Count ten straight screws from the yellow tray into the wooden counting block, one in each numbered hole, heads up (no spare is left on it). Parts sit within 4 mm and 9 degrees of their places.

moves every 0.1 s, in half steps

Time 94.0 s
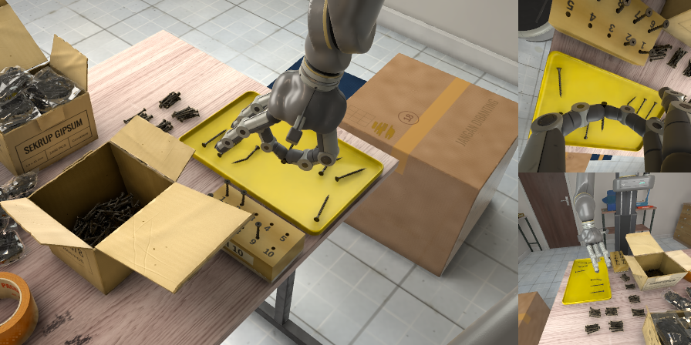C547 R516668417478597507410477537000t500488658i530599675m500508660r470595676e540514367

R493472481485520529500
R492474479484520530500i500498501
R495476480482518531500
R495478480481518529500
R494482478480518528500
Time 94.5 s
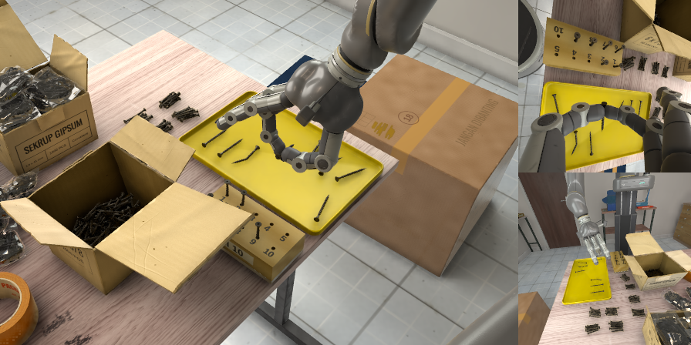C547 R513661411453588498427462557000t500488658i530597676m500508660r470595676e562512370

R491484478478518528500e554516505
R492484479478516528500e549520505
R493484481477514527500
R495484480477514525500
R494486478475514526500
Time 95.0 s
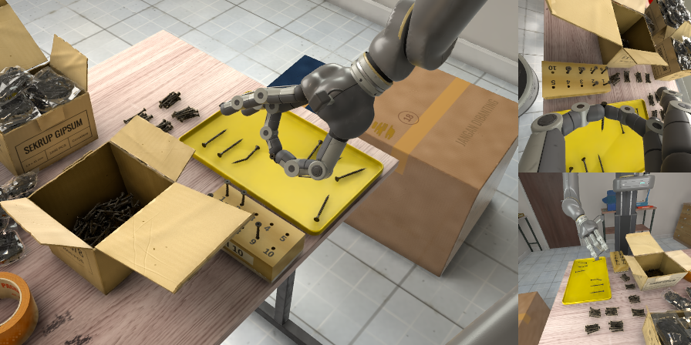C547 R511656405432573490447461575000t500488658i530597676m500508660r470595676e575517371

R492488479475514526500
R492490479475512526500
R493490481474510524500
R492490479472510525500
R492492479471508523500
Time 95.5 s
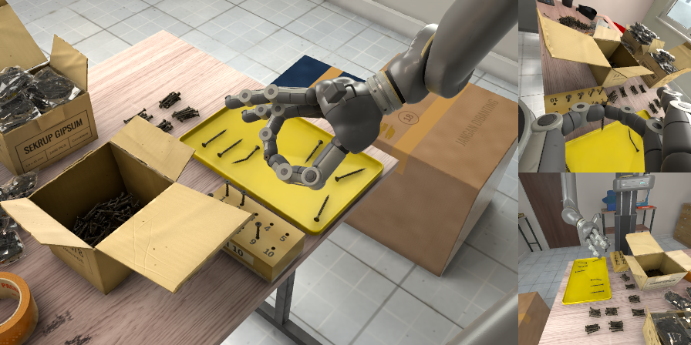C547 R508653399416551483464471589000t500488658i530597676m500508660r470595676e585527372

R494494478471508523500
R492496479471506523500
R490498480471506523500t500504497i500499500m500496498
R491504482471504523500
R493510481470502521500
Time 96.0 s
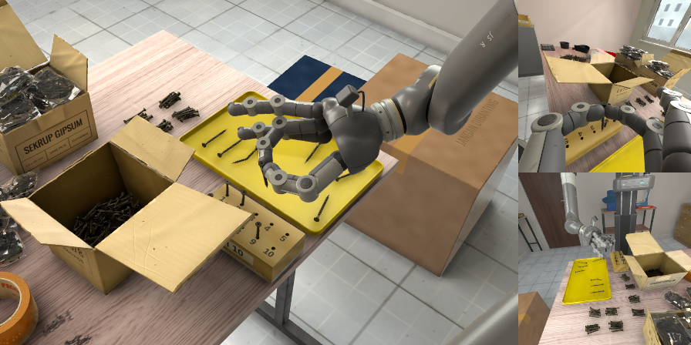C547 R506652394407526476473491596000t500488658i530596676m500508660r470595676e590542373

R495520485477502516500i500499500
R495528489485502510500
R496520493492500506500
hold
hold
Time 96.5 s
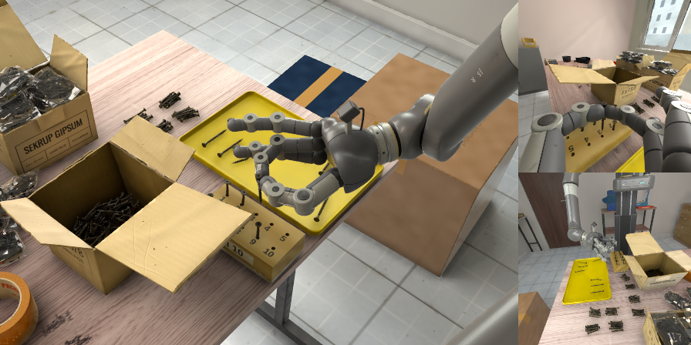C547 R505656392405517474474499596000t500488658i530594676m500508660r470595676e590555373

hold
R497508499
R496518500
R495522498
R495520498
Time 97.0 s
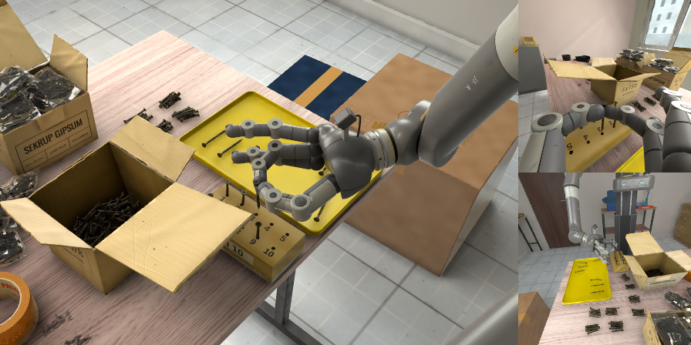C547 R504660391405517474474499596000t500488658i530595676m500508660r470595676e589558373

R496514497
R498508501
R501510502
R500514500
R503518501
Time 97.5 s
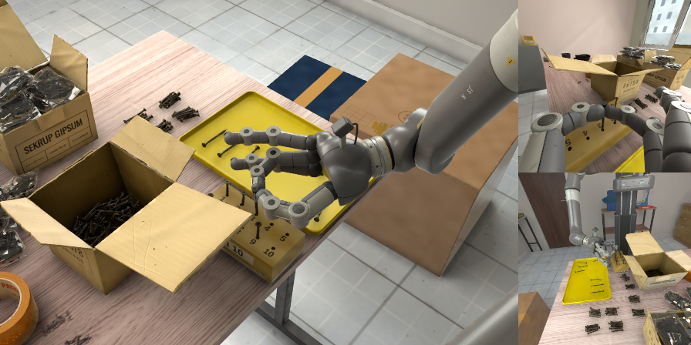C547 R504663391405517474474499596000t500488658i530595676m500508660r470595676e589561373

R507522501
R507526501m500497499
R503528501
R500522500
R499516498
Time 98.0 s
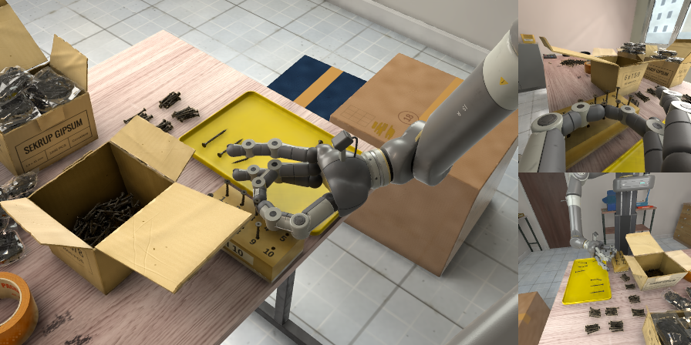C547 R505670391405517474474499596000t500488658i530595676m500508660r470595676e588568372

hold
R500502500
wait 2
Rt500503498m500497499
Rt500501499m500499500
Rt500499500m500501500
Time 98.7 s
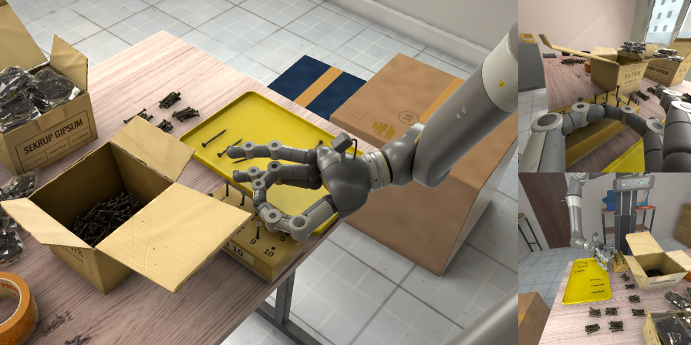C547 R505671391405517474474499596000t500488658i530595676m500508661r470595676e588569372

Rt500498500m500502500
Rt500496500m500504500
Rt500497500i500514493m500504500r500513493
Ri500517491r500519489
Ri500517490r500523486
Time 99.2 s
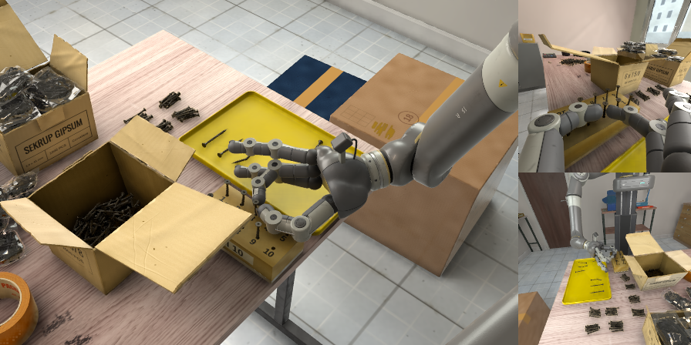C547 R505671391405517474474499596005t500485658i530607670m500513661r470608669e588569372

Ri500516489m500501499r500516489
Ri500514489r500512491
Ri500511492r500506495
R503496501i500506495
R508492503501500497500r500504496
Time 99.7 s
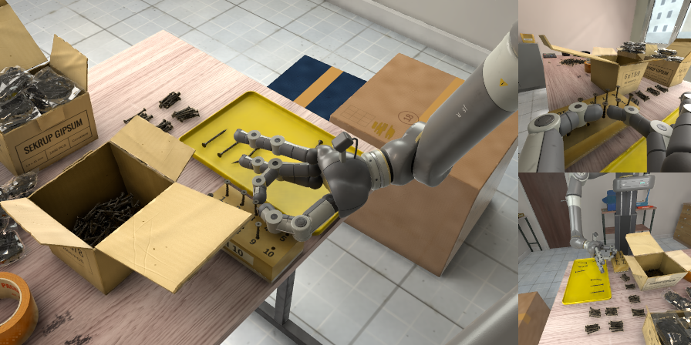C547 R505670392405518474474499597006t500485658i530624658m500513660r470623658e588569372

R522484509506502490500i500501499r500502498
R535478516511502481500
R537478522514500473500e493414512
R534484524514500469500
R532488524515500468500
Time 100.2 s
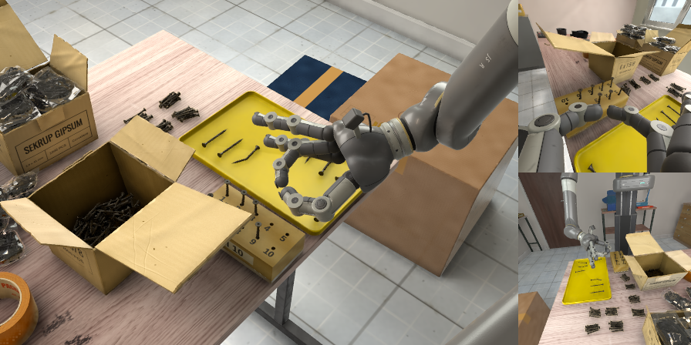C547 R514666397411541479474494596006t500485658i530624657m500514660r470625657e588550374

R534492524515498468500
R531494523515498466500
R528494524515498466500
R527494523515498466500
R527496523515498466500
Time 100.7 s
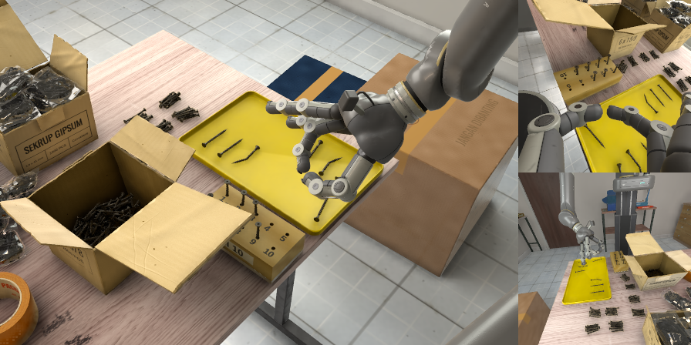C547 R523665404429569486470489595006t500485658i530624657m500514660r470625657e580529373

R527498523515498466500
R525500523515498466500
R525502523515496466500
R526502521515496466500
R525502523514496464500
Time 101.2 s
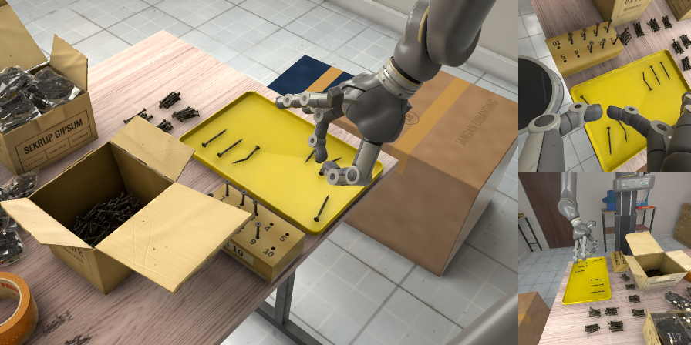C547 R531666410454589495464487592006t500485658i530624657m500514660r470625657e566516371

R524504522512496465500
R522506523512496465500
R524508522512496465500
R523510520511496463500
R521516521511496463500
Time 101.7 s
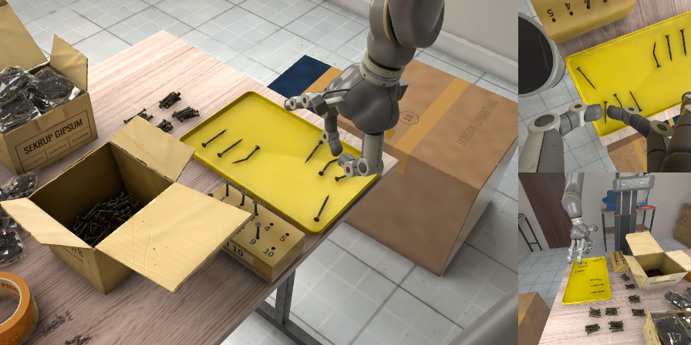C547 R539668417485599504457490590006t500485658i530624657m500514660r470625657e545512368

R521522521511496463500
R523526520510496466500
R517532516509496473500
R510538511506498481500
R504526505504498489500
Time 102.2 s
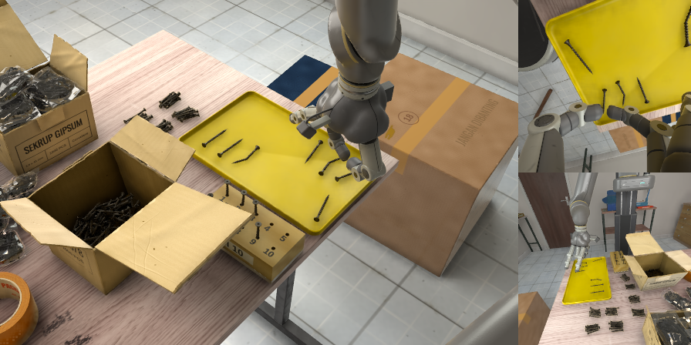C547 R544676421509599511453494588006t500485658i530624657m500514660r470625657e524522365

hold
R501502497499500498500
hold
R500500500500500500500
hold
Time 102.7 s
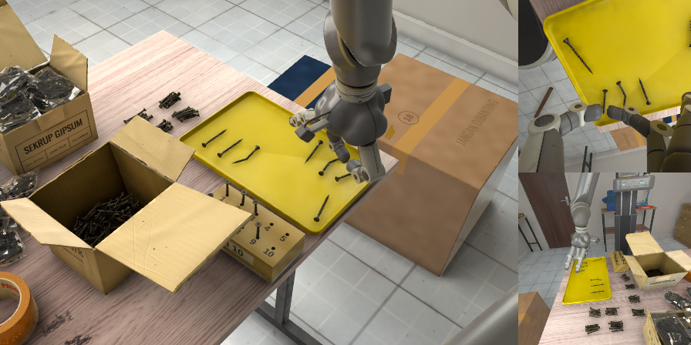C547 R544676421510599511453495588006t500485658i530624657m500514660r470625657e522524364

R500502500
R493520499
R487536500
R489534501
R496524500
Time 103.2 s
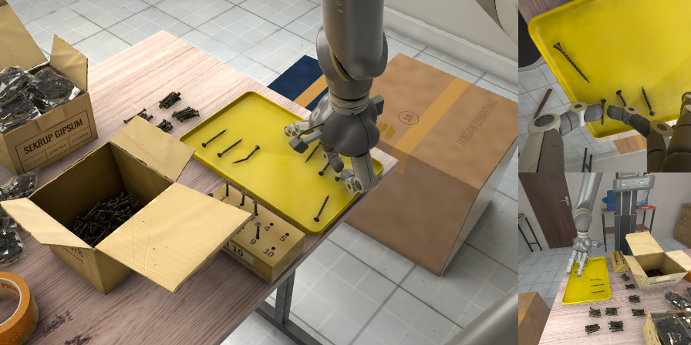C547 R542683421510599511453495588006t500485658i530624657m500514660r470625657e521529365

R499514498
R501508497
R501506497
hold
Rt500498501
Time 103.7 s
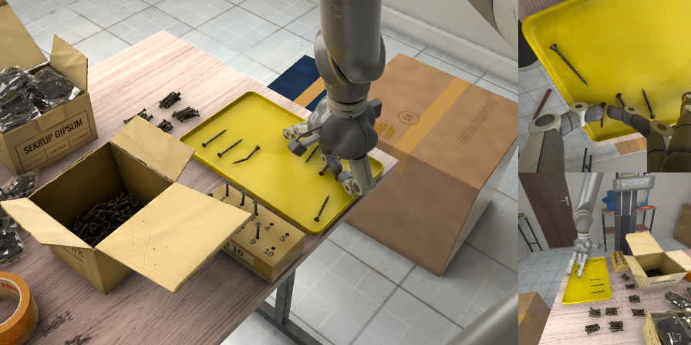C547 R542684421510599511453495588004t500486657i530624657m500514660r470625657e520531365

R502504499
Rt500497502
hold
Rt500502501m500496500
Rt500504501m500495500
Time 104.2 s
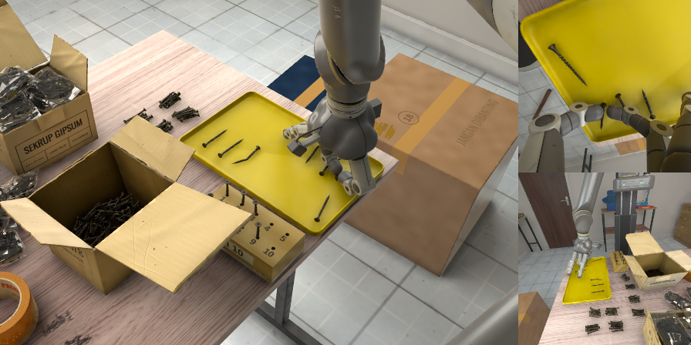C547 R542684421510599511453495588003t500486657i530624657m500512660r470625657e520531365

hold
Rt500504501m500495500
Rt500499500m500499499
Rt500500499i500496504m500496498r500496504
Rt500501498i500493506m500496497r500493506
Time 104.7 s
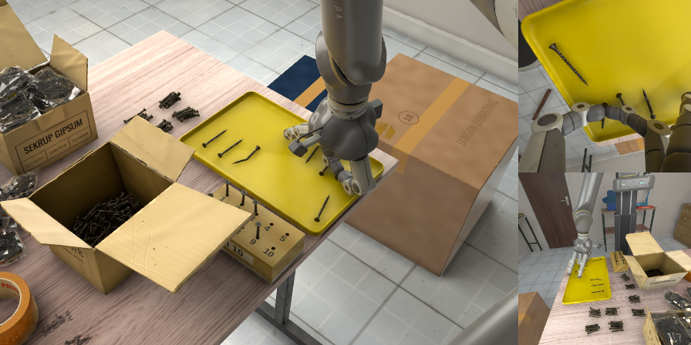C547 R542684421510599511453495588000t500488657i530623658m500509660r470623658e521531366

Rt500502499i500493506m500495498r500493506
Ri500492506r500492506
R499496498i500492506r500492506
R501490497i500492506r500492506
R501482497t500503499i500492505m500496498r500492506e492488493
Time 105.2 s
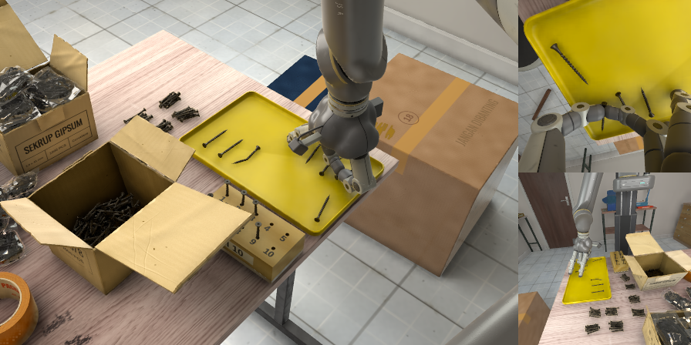C547 R542683421510599511453495588000t500488657i530612667m500508660r470613666e521529366

R502476499i500493505m500496498r500492505
R498466501i500493504r500492505
R501462502t500504498i500492505r500493504
R500476500i500495503r500493504
Ri500495503m500495497r500494503
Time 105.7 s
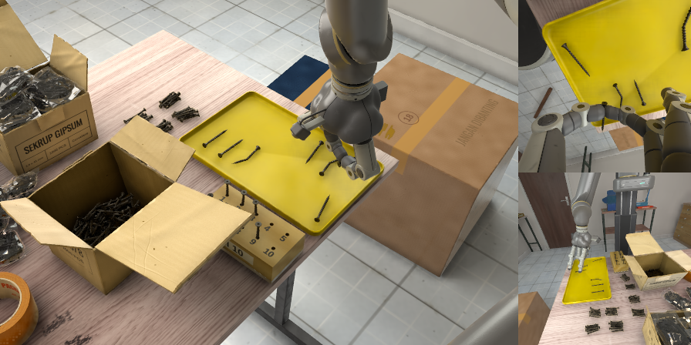C547 R542675421510599511453495588000t500489658i530602673m500508660r470603673e520523363

Rr500494503
hold
R501496497499500503500r500495502
R494478487500504513500
R489458477502508526500
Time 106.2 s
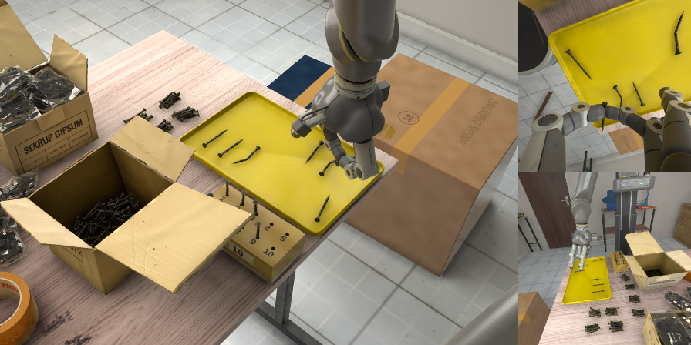C547 R540672419503599511455491589000t500489658i530600675m500508660r470595676e524520364

R486454471502512532500e619426515
R481462465501512535500e629440513
R477470462499510538500e631458509
R477474462499510538500e627474505
R479476461497512539500e623488502
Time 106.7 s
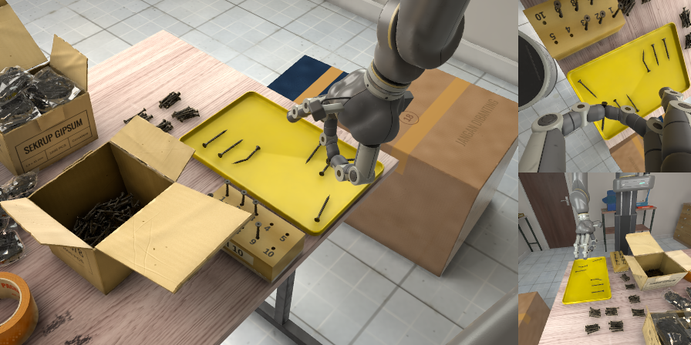C547 R534663409472595513470478593000t500489658i530600675m500508660r470595676e557505366

R477478462497512539500e626500498
R477482462494510538500e623514496
R476484460494510538500e615524493
R476482460494508538500e613534489
R474484461493508539500e598538490
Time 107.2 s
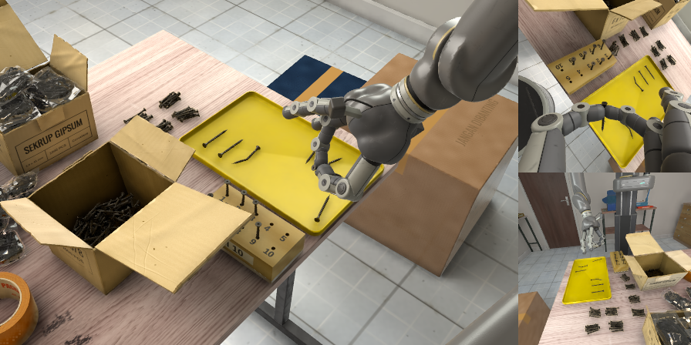C547 R527658399443581513487475596000t500489658i530600675m500508660r470595676e588509364

R476486460493508539500e578542491
R474488461491508540500
R474490461490508538500
R475490463490506538500
R477492462490504538500
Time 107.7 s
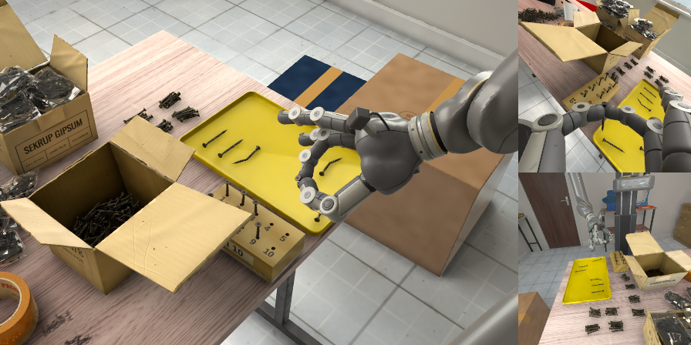C547 R519654389419557512502481598000t500489658i530600675m500508660r470595676e606521362

R477496462489504537500
R474498461487504537500
R474500461487502537500
R475508463489500537500
R476514465488500535500
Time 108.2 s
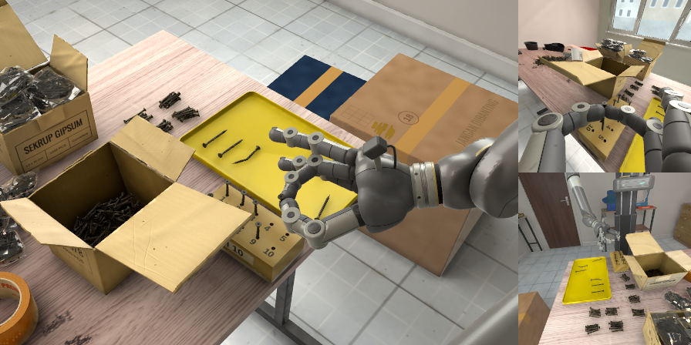C547 R513653379405530510508493599000t500489658i530600675m500508660r470595676e616542360

R481524474490500525500
R488528486494500514500
R495518494497500508500
R499506498
hold
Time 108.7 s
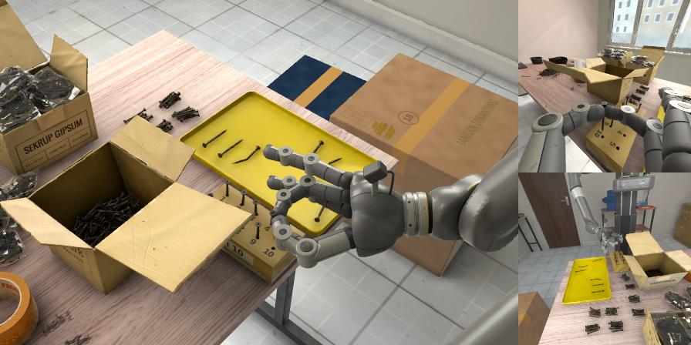C547 R510658375402517509509499600000t500489658i530600675m500508660r470595676e617556360

hold
R500514500
R498526501502500499500
R498524501m500496498
R500518500
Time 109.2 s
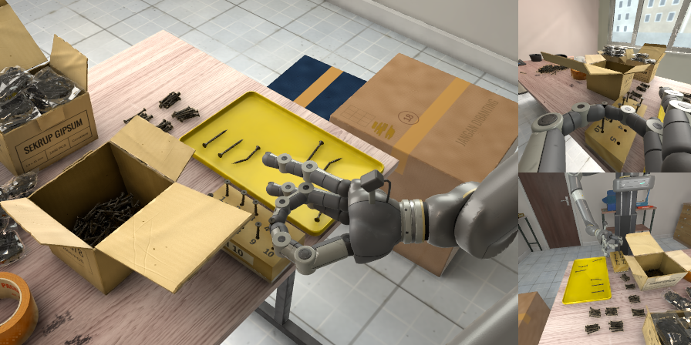C547 R510662375402517509508498600000t500489658i530600675m500508660r470595676e617560360

R504520498
R508524498
R507526501
R503528501t500503498m500496498
R502524499t500502498i500502498m500498499r500504498
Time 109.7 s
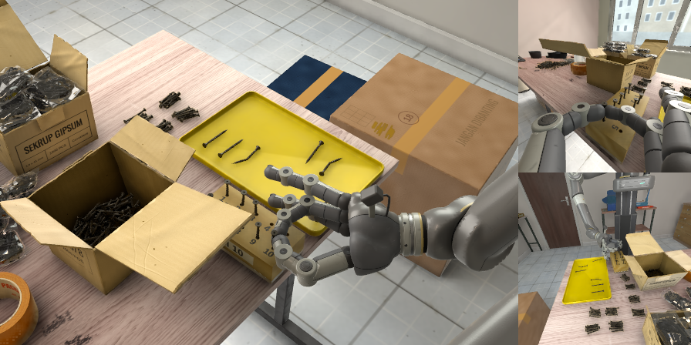C547 R511669375402517509508498600000t500489658i530600675m500509660r470595676e616566359

R502516499i500505497r500509496
Ri500507496r500511494
Ri500507496r500510495
hold
Ri500504497r500504497
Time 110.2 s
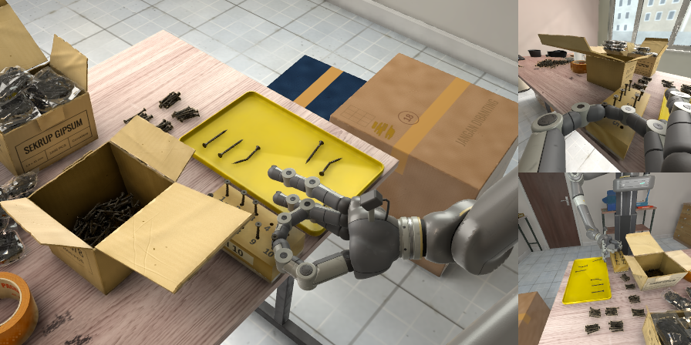C547 R511671375402517509509498600000t500488658i530607670m500509660r470608670e616568359

Rt500502499i500502499m500498500r500501499
Rt500501500i500499500m500499500r500499500
Rt500499500i500498502m500501500r500499501
Rt500497500i500499501m500503500r500500501
Rt500496500i500508494m500504500r500508495
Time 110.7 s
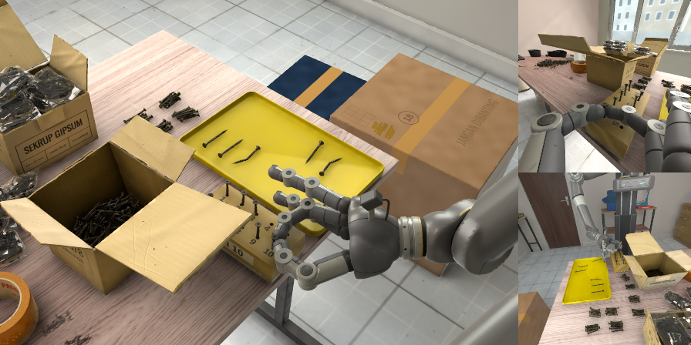C547 R511671375402517509509498600000t500487658i530608670m500511661r470609669e616567359

Ri500511492r500512491
Ri500512491r500512491
Ri500510492r500510492
Ri500507494m500501499r500506495
Rr500503497
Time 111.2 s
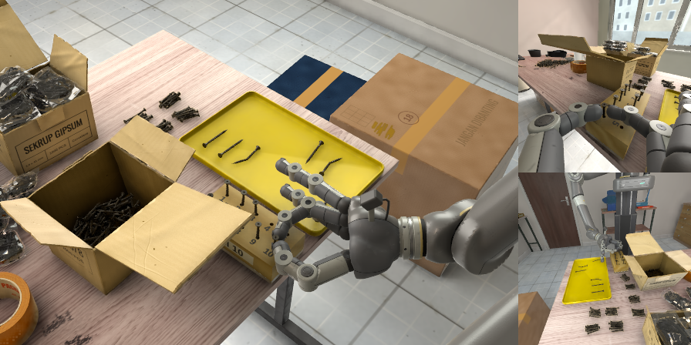C547 R511670375402517509509498600005t500485658i530623659m500513660r470623658e616567359

hold
R503498501
R507492501497500499500
R515476508488502490500
R520462519479502484500
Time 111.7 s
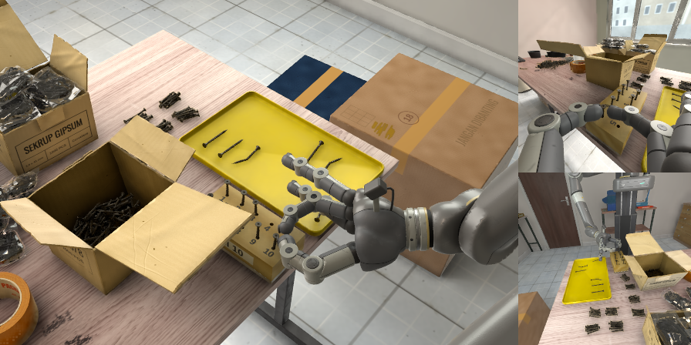C547 R513667377403523509510504599006t500485658i530624657m500514660r470624657e616562360

R519458531472504478500
R515462539467506474500
R512466543466506472500
R510472544468508471500
R511478546469512473500
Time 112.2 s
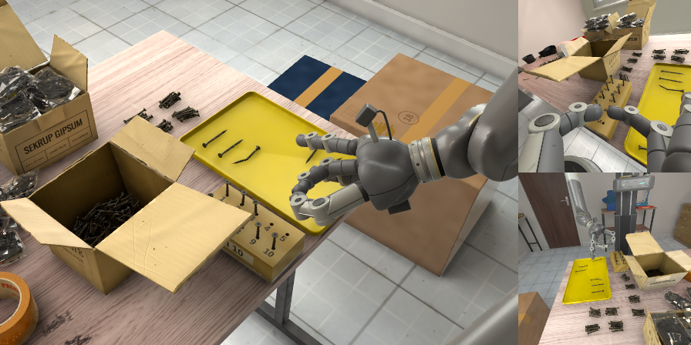C547 R518659386411545504519529594006t500485658i530624657m500514660r470624657e601532368

R510482544469514473500
R508486543469514473500
R508488543470516475500
R509492545470520475500
R510496544472520474500
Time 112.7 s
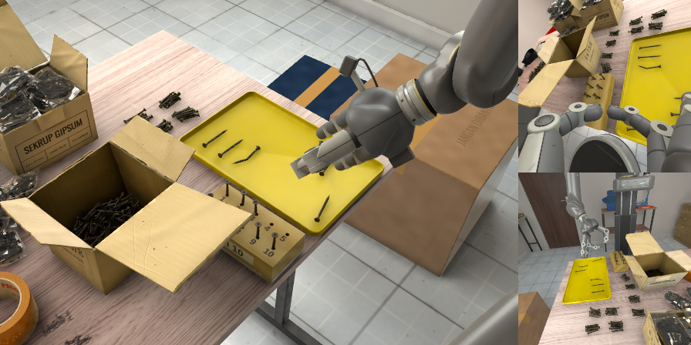C547 R521656400427568500545549575006t500485658i530624657m500514660r470624657e578515370

R509498540473522473500
R509500540473524473500
R509504540474526475500
R509506540476526474500
R508508539478526473500
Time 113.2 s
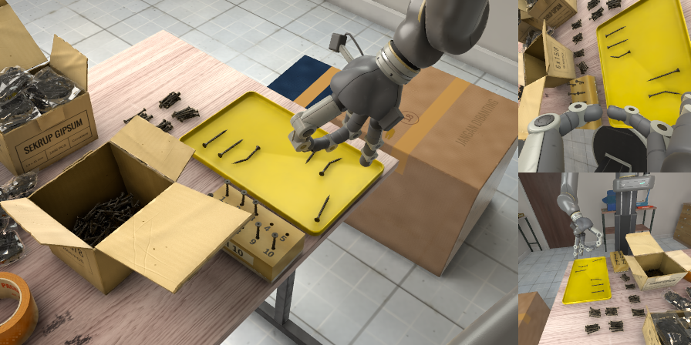C547 R524657411445583496572550548006t500485658i530624657m500514660r470624657e556511369

R507508537478528473500
R509510536481530474500
R509514536482532473500
R509516536483532475500
R509516536485532474500
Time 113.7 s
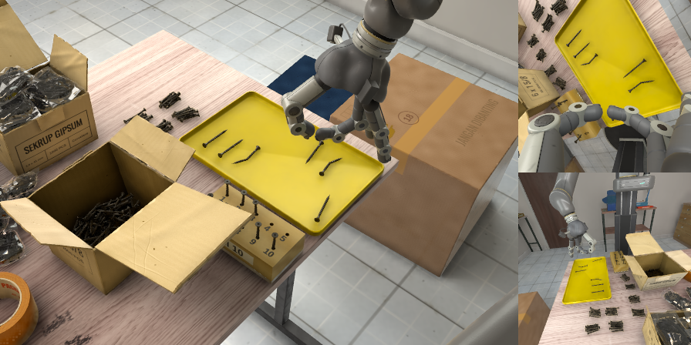C547 R527660421465593492592536515006t500485658i530624657m500514660r470624657e537517368

R510516533485534474500
R508518534488534475500
R508520534490534476500
R507522532492534475500
R507522532492534475500
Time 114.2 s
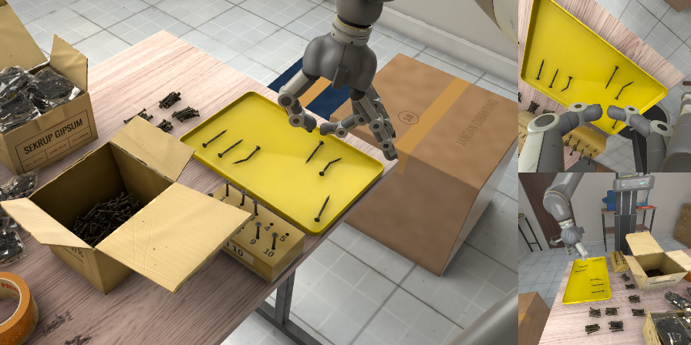C547 R530666430485598489597513480006t500485658i530624657m500514660r470624657e523530366

R509524531494536474500
R508530530496536473500
R508534530497534475500
R505538524499530480500
R504538518500522487500
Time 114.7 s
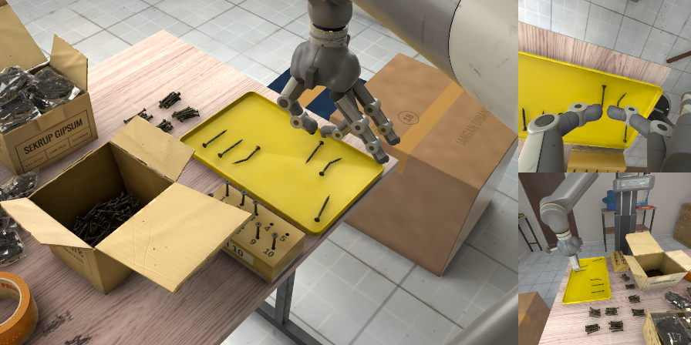C547 R532675438503599487586491450006t500485658i530624657m500514660r470624657e517550366

R504524509501510493500
hold
hold
hold
R504520503
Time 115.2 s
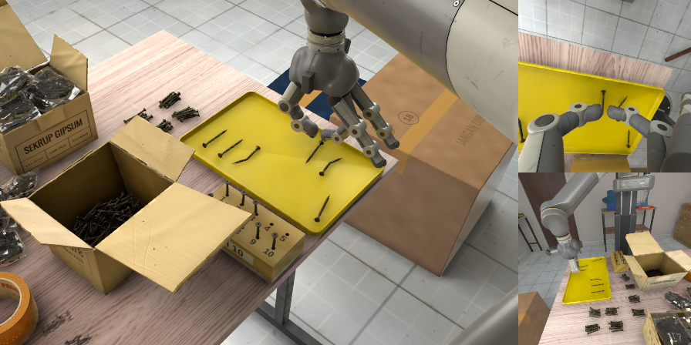C547 R533677439504599487585490448006t500485658i530624657m500514660r470624657e517554366

R508538507
R507536505
R501522502
R500514500
R500508500
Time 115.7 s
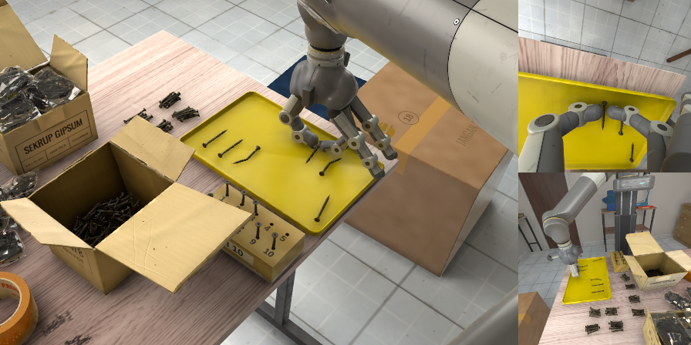C547 R534684440504599487585490448006t500485657i530624657m500514660r470624657e521561367

hold
R502504499
hold
Rt500499502
Rt500503501m500496500
hold
Rt500504501m500495500
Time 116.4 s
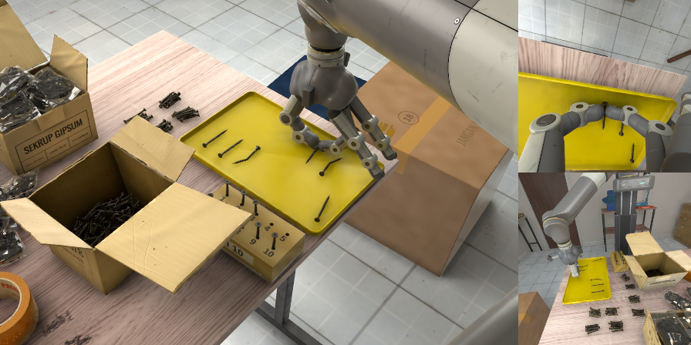C547 R534684440504599487585490448000t500488657i530624657m500511660r470624657e521561367

Rt500503501m500495500
Rt500503501
Rt500499500m500498499
R502502499t500501499i500495505m500496497r500494505
R502498499i500493506r500493506
R502492499t500502499i500493506m500495498r500492506
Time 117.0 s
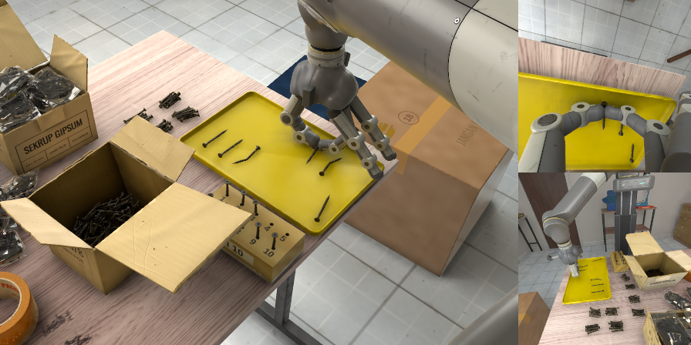C547 R534684440504599487585490448000t500488657i530621660m500509660r470620660e521561367

R500482500t500503499i500492506m500495498r500492506
R500474500t500503498i500492506r500492506
R500466500i500492506r500492505
R500464500t500504498i500492505r500492505
R500476500i500492505r500492505
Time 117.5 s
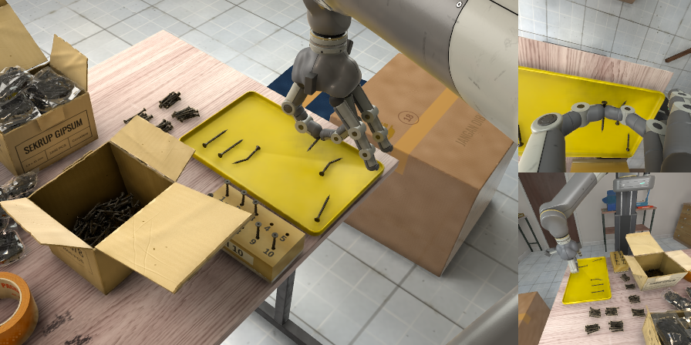C547 R534677440504599487585490448000t500488658i530610669m500508660r470608669e519554366

R499492498r500492505
Ri500494503r500492505
Ri500495503r500491504
R499496498498498501500
R497480490498484510500i500496502r500495502
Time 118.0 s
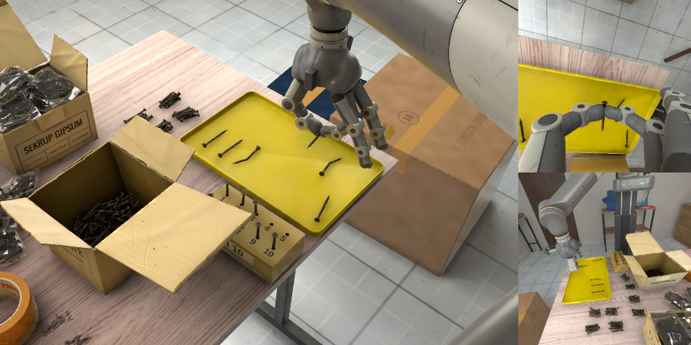C547 R534675439504599487585490449000t500489658i530601674m500508660r470596675e518554366

R494462483496468520500
R490460476497460526500e513440505
R490468471498460528500
R490472469498460528500i500498501
R490474469500460527500
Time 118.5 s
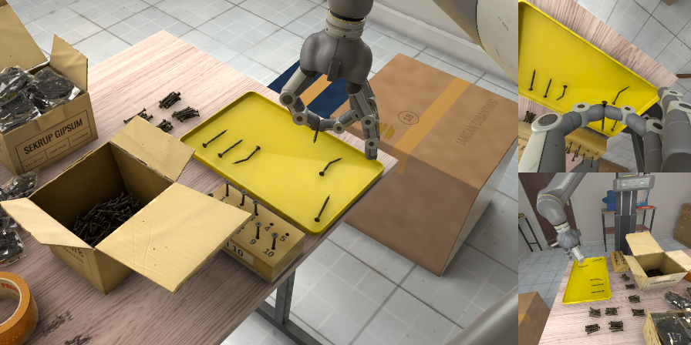C547 R531666433486598484598511482000t500489658i530598675m500508660r470594676e523538368

R489476468501462529500
R486478467503462530500
R487478469505462529500
R489480468506462530500
R489482468507464532500
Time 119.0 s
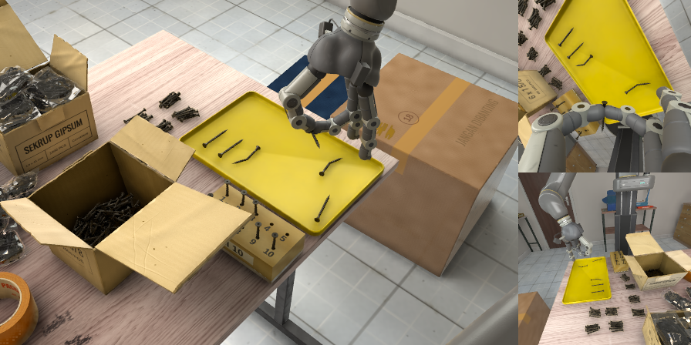C547 R526660424467592480591537519000t500489658i530596676m500508660r470594676e534526370

R489484468509466531500
R489484468511466532500
R489484468512466534500
R489484468514468533500
R489488468516470532500
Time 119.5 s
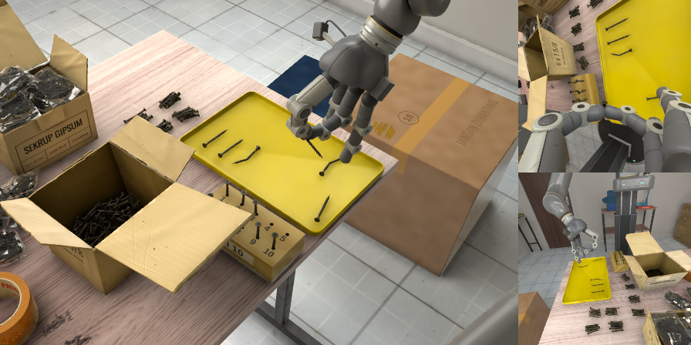C547 R523655414447582476564557552000t500489658i530596676m500508660r470594676e549520372

R487488469517470534500
R487488469518472536500
R489492468519474535500
R489492468522476536500
R488492466522476536500
